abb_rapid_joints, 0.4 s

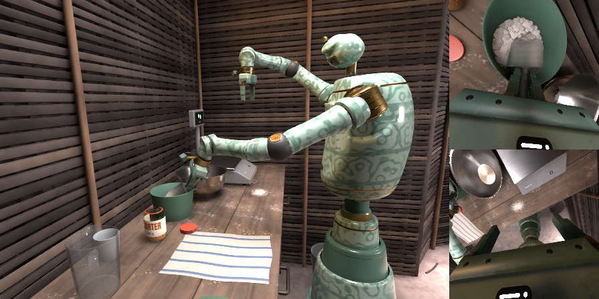R joints 137 25 -113 74 -96 121 -163, 501 -173 475, 0 0 -100, -26 -97 0, 110. L joints 66 20 -55 53 65 -74 -101, 699 212 117, 50 -6 -87, 44 -84 31, 18. Torso joints 380. Camera 294 1183 463, 24 -95 -18, -97 -24 -4
T_ROB_R: MoveAbsJ [136.5,25.4,-112.6,74.0,-95.6,121.1,-162.9], vmax, fine, tool0;
T_ROB_R: g_MoveTo 110.0;
T_ROB_L: MoveAbsJ [66.1,19.6,-55.2,53.2,65.0,-73.9,-100.8], vmax, fine, tool0;
T_ROB_L: g_MoveTo 18.0;
Set_torso [380.2];

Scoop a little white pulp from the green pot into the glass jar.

T_ROB_R: MoveAbsJ [136.5,25.3,-112.6,74.0,-95.6,121.1,-163.0], vmax, fine, tool0;
T_ROB_L: MoveAbsJ [69.2,16.4,-59.7,49.0,63.2,-80.0,-109.3], vmax, fine, tool0;
T_ROB_L: g_MoveTo 0.8;
